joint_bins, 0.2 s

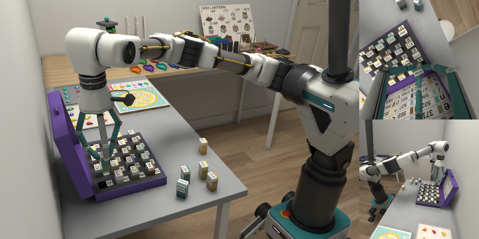R joints 129 14 -90 54 102 -104 15, 815 -115 118, -2 0 -100, 90 44 -1, 18, tips 0 -16 199, 12 7 199, -14 8 199. Torso joints 108. Base. Camera 947 534 594, -42 -76 -49, -88 47 3

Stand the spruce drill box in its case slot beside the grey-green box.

126 128 128 128 127 130 128 5 128 128 128 128 128 128 128 128 128 128 128 128 128
